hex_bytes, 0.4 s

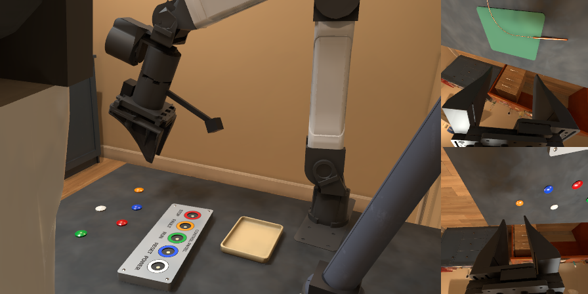R -116 269 694, -34 93 13, -23 6 -97, 34. L -338 238 163, -22 84 49, -58 30 -76, 75. Camera 1150, 1 34 94, 100 -4 0

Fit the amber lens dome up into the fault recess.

7BE87B9397E093188F8D5800800800800800800000
